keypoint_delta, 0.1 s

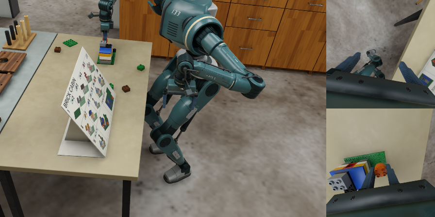R -247 961 1724, -2 100 -1, -7 1 100, 31. L 150 878 1066, 1 100 0, -100 1 -1, 110. Base. Camera 1802, 6 64 76, 100 -10 0

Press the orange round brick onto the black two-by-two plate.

R544514506500500510505500490 L500500500 B500500500
